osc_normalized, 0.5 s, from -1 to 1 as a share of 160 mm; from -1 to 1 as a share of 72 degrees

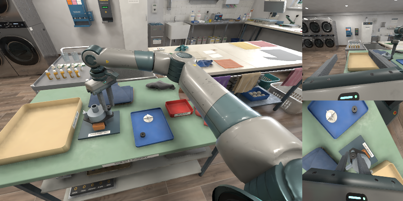R 654 -39 133, 0 0 -100, -52 85 0, 35. L 393 511 304, 97 -22 -7, -21 -97 13, 128. Base. Head -25 40. Camera 131 -35 566, 69 -33 -64, -43 -90 0

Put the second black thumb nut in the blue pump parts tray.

[-0.001, -0.005, 0.000, -0.003, 0.000, -0.817, 0.45, 0.000, 0.000, 0.000, 0.000, 0.000, 0.000, -1.00, 0.000, 0.000, 0.000, 0.000, 0.000]
